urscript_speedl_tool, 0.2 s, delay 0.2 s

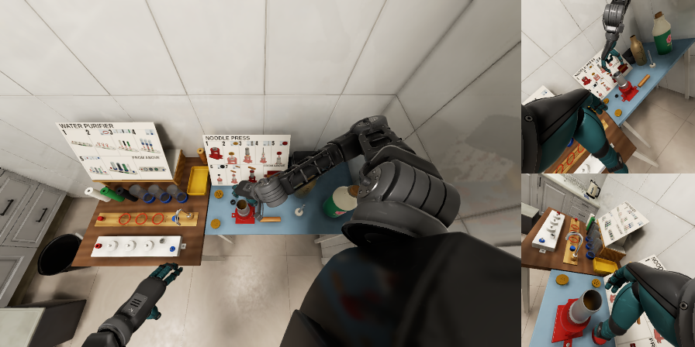R -61 689 230, 0 100 0, -85 0 52, 68, tips 13 6 124, 24 87 125, 6 89 125, -10 40 64. L -269 606 -77, -1 100 0, -28 0 -96, 96, tips 15 12 123, 21 -106 124, 4 -106 125, -13 -107 122. Base. Head -60 63. Camera 918, 0 89 45, 100 0 0

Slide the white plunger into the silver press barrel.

speedl(in_tool([-0.199, -0.188, 0.055, 0.01, 0.02, -0.15]), a=5) # right
rq_move(81) # right
set_thumb([0.000, 0.000, 0.000]) # right
set_index([0.000, 0.000, 0.000]) # right
set_middle([0.000, 0.000, 0.000]) # right
set_ring([0.000, 0.000, 0.000]) # right
speedl(in_tool([0.000, 0.000, 0.000, 0.00, 0.00, 0.00]), a=5) # left
rq_move(0) # left
set_thumb([0.000, 0.000, 0.000]) # left
set_index([0.000, 0.000, 0.000]) # left
set_middle([0.000, 0.000, 0.000]) # left
set_ring([0.000, 0.000, 0.000]) # left
set_base([0.000, 0.000, 0.00])
set_head([0.00, 0.00])
